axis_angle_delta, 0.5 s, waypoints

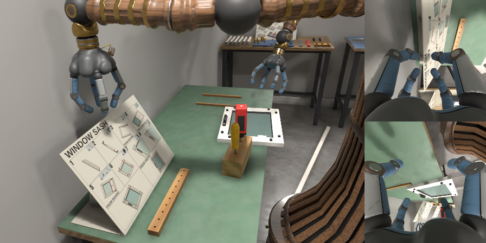R 348 -366 95, 26 46 -85, -31 87 38, 149, tips 0 -84 179, 85 0 179, 0 84 179, -84 0 179. L 894 441 315, 0 0 -100, -77 -64 0, 51, tips 0 35 179, 36 0 179, 0 -35 179, -35 0 178. Base. Camera 442 1147 653, 23 -86 -46, -97 -23 -6

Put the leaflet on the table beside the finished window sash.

right position: 0.0 0.0 0.0; gripper: 14.9; thumb: 0.0 0.0 0.0; index: 0.0 0.0 0.0; middle: 0.0 0.0 0.0; ring: 0.0 0.0 0.0
left position: -0.1 -0.1 -4.4; rotation: -0.44 -0.64 0.62 0.8; gripper: 4.0; thumb: 0.0 -0.3 -0.1; index: -0.5 0.0 -0.1; middle: 0.0 0.3 -0.1; ring: 0.4 0.0 0.0
base: 0.0 0.0 0.0
